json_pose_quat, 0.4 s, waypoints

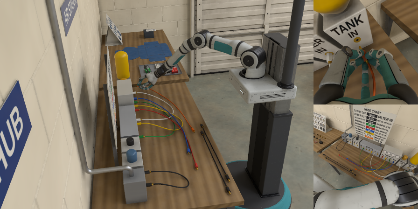R 704 -525 60, 80 -15 -58, -60 -21 -78, 16, tips 0 -20 146, 11 -4 142, 9 10 143, -9 10 143, -12 -5 143. Base. Camera 805 1659 1118, -9 -87 -49, -99 13 -5
{"arm": {"position": [0.704, -0.525, 0.060], "rotation": [0.235, -0.668, 0.585, -0.396], "gripper": 0.016, "thumb": [0.000, -0.020, 0.146], "index": [0.011, -0.004, 0.142], "middle": [0.009, 0.010, 0.143], "ring": [-0.009, 0.010, 0.143], "little": [-0.012, -0.005, 0.143]}, "base": [0.000, 0.000, 0.000]}

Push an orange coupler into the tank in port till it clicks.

{"arm": {"position": [0.704, -0.522, 0.062], "gripper": 0.015, "thumb": [0.000, 0.008, 0.127], "index": [-0.018, 0.006, 0.116], "middle": [-0.011, -0.016, 0.115], "ring": [0.011, -0.015, 0.116], "little": [0.018, 0.006, 0.117]}}
